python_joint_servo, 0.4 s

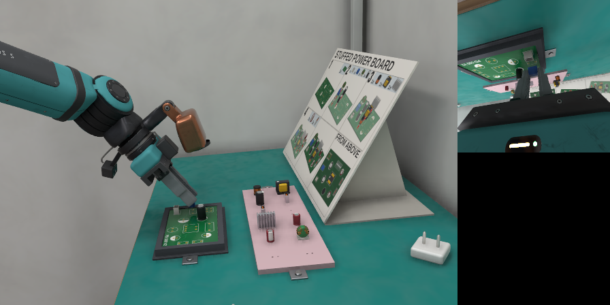R joints -30 -2 119 -40 47 76, 645 213 46, 54 -23 -81, 39 92 0, 17. Camera 429 -477 344, 38 88 -29, 90 -42 -8
arm.servo_j([-0.517, -0.041, 2.079, -0.695, 0.816, 1.332])
arm.gripper.move(0.017)

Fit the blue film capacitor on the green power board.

arm.servo_j([-0.518, -0.038, 2.086, -0.701, 0.809, 1.341])
arm.gripper.move(0.011)
